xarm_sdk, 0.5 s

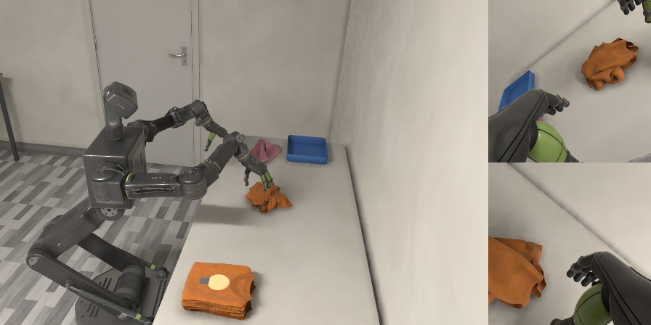R 591 9 927, 0 0 -100, 99 -14 0, 67, tips 15 5 124, 21 87 125, 4 88 125, -12 87 122, -27 87 109. L 413 270 952, 0 0 -100, -100 0 0, 96, tips 15 12 123, 21 -106 124, 4 -106 125, -13 -107 122, -28 -104 102. Base. Camera 519 -1486 1827, 1 88 -47, 100 1 4
right.set_servo_cartesian([590.5, 8.7, 927.0, -179.9, 0.3, 81.9])
right.set_gripper_position(594)
right.move_thumb(15.0, 5.4, 124.4)
right.move_index(20.9, 87.1, 125.2)
right.move_middle(4.1, 88.0, 125.3)
right.move_ring(-12.3, 86.6, 121.6)
right.move_little(-27.1, 87.0, 109.0)
left.set_servo_cartesian([413.0, 270.1, 951.9, 179.8, -0.1, -89.9])
left.set_gripper_position(850)
left.move_thumb(15.1, 12.0, 123.1)
left.move_index(21.1, -105.7, 124.2)
left.move_middle(4.0, -106.2, 125.3)
left.move_ring(-12.5, -106.9, 121.5)
left.move_little(-28.1, -104.4, 102.2)
base.move(0.0, 0.0, 0.0)

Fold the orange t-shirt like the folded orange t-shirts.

right.set_servo_cartesian([627.9, 34.7, 906.1, -180.4, 0.2, 78.9])
right.set_gripper_position(449)
right.move_thumb(15.0, 13.0, 124.4)
right.move_index(20.9, 77.0, 125.2)
right.move_middle(4.2, 78.3, 125.3)
right.move_ring(-12.3, 78.4, 121.6)
right.move_little(-27.1, 79.9, 109.1)
left.set_servo_cartesian([412.8, 269.9, 952.1, 179.9, -0.1, -89.9])
